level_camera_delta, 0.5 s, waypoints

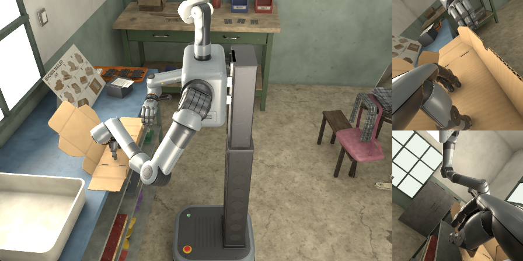R -262 1103 1501, -8 77 -64, -10 -64 -76, 10, tips 17 33 124, 25 60 125, 6 60 125, -14 60 121. L -408 1123 1305, 1 100 1, 3 1 -100, 60, tips 17 -8 123, 27 -85 125, 6 -85 124, -16 -85 121. Base. Camera 1981, -1 61 79, 100 2 0

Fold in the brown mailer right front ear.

R432495474500500500501t500500500i500500500m500501500r500501500 L502514496501500498506t503505501i500500500m500498501r500500500 B500500500
